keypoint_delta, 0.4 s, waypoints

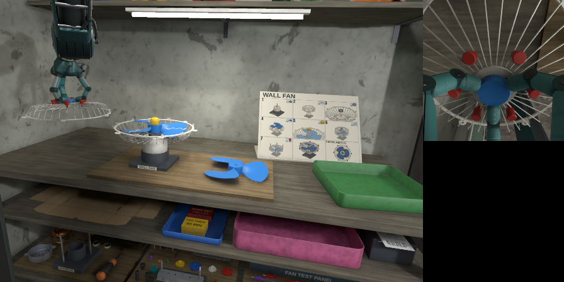R -506 155 988, 0 100 -1, 73 -1 -68, 38, tips 0 -27 136, 23 14 136, -24 14 136. Base. Camera 370, 1 27 96, 100 -5 0

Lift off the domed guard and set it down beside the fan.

R488501501510500492488501512t500511493i484490489m516490490 B500500500
